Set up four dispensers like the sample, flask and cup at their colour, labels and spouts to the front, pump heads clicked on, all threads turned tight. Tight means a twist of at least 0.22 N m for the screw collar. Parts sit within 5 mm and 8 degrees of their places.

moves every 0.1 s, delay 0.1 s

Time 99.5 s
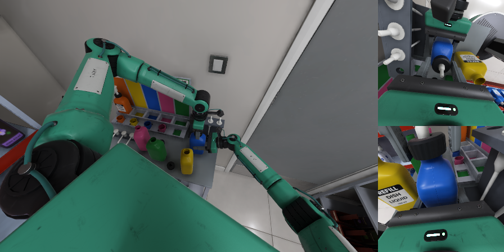C550 R510663356406529519520500598062e595628260 L514642355500600500491500400053e430549364

Re496498501 L500499499500448500500
L500499498500449500500
L501499498500448500500
L500500498500448500500
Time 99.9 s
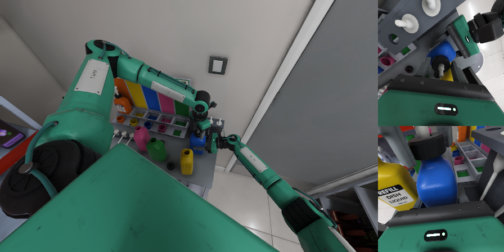C550 R510663356406529519520500598062e595628260 L514642355500600500553500415053e430550364

L500499499500448500500e501505500
L500499499500449500500
L501499499500449500500e501503500
Re497498501 L500499498500448500500
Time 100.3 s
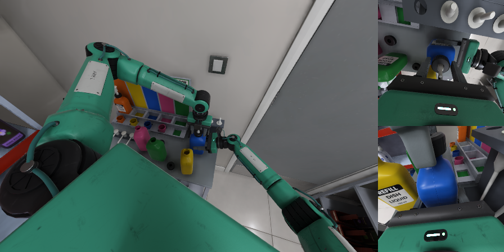C550 R510663356406529519520500598062e595628260 L514642355500600500598500482053e429552364

L500499498500448500500
L500498498500452500500
L500500499500469500500
hold
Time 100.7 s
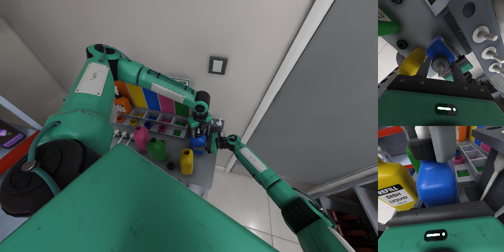C550 R510664356406529519520500598062e594628260 L514643355500600500587500550053e429553364

L500499499501498500500
L500499498
hold
L500499498500500500487
